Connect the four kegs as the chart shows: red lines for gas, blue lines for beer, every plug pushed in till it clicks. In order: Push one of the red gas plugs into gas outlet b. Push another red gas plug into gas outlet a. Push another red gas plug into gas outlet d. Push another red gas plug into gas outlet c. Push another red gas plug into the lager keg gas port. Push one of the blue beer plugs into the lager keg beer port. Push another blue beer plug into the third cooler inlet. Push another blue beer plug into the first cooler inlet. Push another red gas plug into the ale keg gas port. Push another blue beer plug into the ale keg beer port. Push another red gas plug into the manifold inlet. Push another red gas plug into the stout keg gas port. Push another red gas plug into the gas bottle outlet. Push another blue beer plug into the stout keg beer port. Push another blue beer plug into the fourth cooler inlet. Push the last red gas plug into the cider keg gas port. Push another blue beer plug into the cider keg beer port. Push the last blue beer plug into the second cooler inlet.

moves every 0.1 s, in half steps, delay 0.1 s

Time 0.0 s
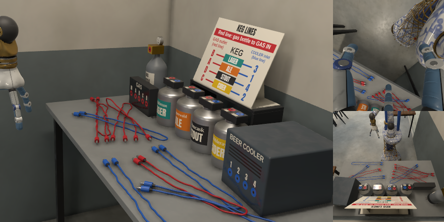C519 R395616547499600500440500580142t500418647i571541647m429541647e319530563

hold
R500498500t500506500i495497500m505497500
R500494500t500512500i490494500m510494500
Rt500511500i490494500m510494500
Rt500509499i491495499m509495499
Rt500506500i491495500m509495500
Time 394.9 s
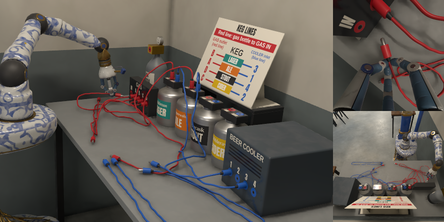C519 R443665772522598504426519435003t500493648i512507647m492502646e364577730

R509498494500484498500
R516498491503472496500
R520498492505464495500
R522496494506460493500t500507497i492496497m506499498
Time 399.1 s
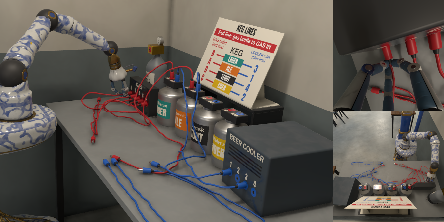C519 R457665775525595521472528408002t500496647i510510646m492504646e377572725

R519500506
R519500506
R519500506
hold
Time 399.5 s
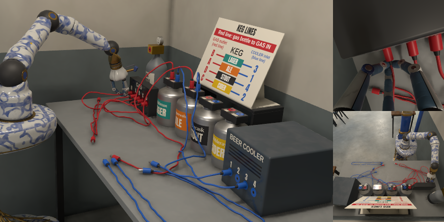C519 R458665776524595521472528408002t500496646i509512646m492504646e378573726

hold
hold
R512500500
R507500495
R501500494
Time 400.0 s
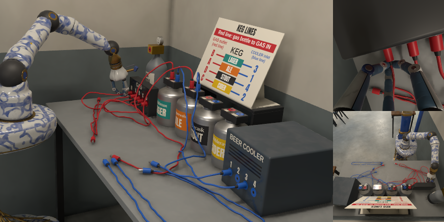C519 R458665776524595521472528408003t500497646i508513646m492505646e378573726

R498500491
R497500493
hold
hold
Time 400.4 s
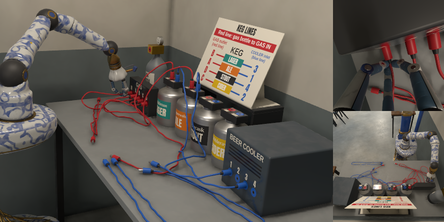C519 R457665775525594522472529408002t500494647i509510646m492502646e377571725

Ri489490494m511496494
Rt500505496i493492496m506499496
Rt500495499i501497499m498504499
Rt500488499i506500500m492507500
Rt500488500i508500500m491508501
Rt500490500i508500501m491508502
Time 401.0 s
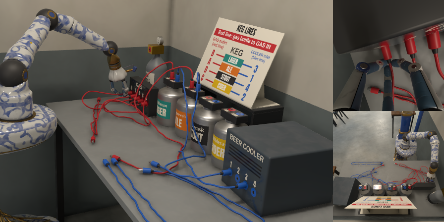C519 R457665775525594522472529408012t500486646i512509646m489505645e377571725

Ri504500501m493506502
Rt500499500i501500500m495505501
R500496500t500501501i499500500
R496486497t500502500m499502500
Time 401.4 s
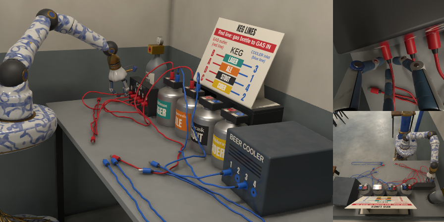C519 R457665775525594522472529408026t500479646i518509647m481511647e377571725

R491470492500502500500
R482452488504510503500m501500500
R476442487507522507500m502499500
R476450489513548519500m503498500
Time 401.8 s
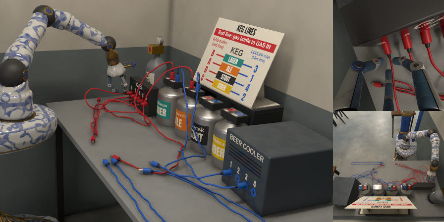C519 R455659774525594522469530410025t500481646i517509647m480513647e374567723

R479466494521574527500m503497500
R480478498524588531500e479502504
R480486500524590533500
R479492502522590535500
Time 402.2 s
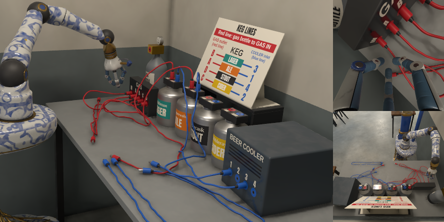C519 R450651772520595525422531446022t500481646i517509647m483510647e369564722

R479496502520590535500
R479496502518590534500
R479498502517590536500
R481498502517592538500
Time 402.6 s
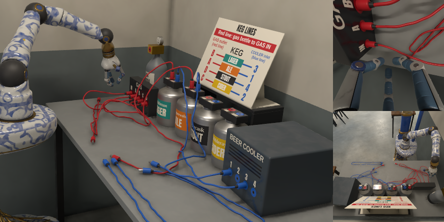C519 R446650773515595527401515502022t500481646i517509647m484509647e366565723

R482496500515590538500
R482496500512590539500
R481496502512590539500
R481498502510590541500
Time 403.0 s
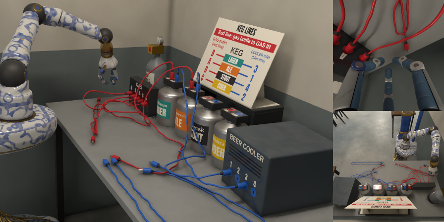C519 R441649773508595531430483570022t500481646i517509647m484509647e364566723

R479498502510590541500e493508507
R482498500508590542500e493510507
R481498502506590542500
R481496502503588544500
